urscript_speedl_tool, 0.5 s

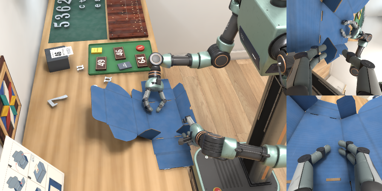R 49 1117 1070, -2 55 -83, -95 -26 -15, 19, tips 0 -18 144, 12 18 147, -12 19 147. L 174 1044 892, -27 54 79, -18 -84 51, 39, tips 0 29 145, 12 -28 147, -12 -28 147. Base. Camera 1957, 0 69 72, 100 0 0

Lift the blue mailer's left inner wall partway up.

speedl(in_tool([0.002, 0.000, -0.002, 0.00, 0.00, 0.00]), a=5) # right
rq_move(176) # right
set_thumb([0.000, 0.000, 0.000]) # right
set_index([0.000, 0.000, 0.000]) # right
set_middle([0.000, 0.001, -0.002]) # right
speedl(in_tool([-0.022, -0.072, -0.057, -0.11, 0.26, -0.27]), a=5) # left
rq_move(183) # left
set_thumb([0.000, -0.005, 0.000]) # left
set_index([0.000, 0.005, 0.000]) # left
set_middle([0.000, 0.007, -0.002]) # left
set_base([0.000, 0.000, 0.000])
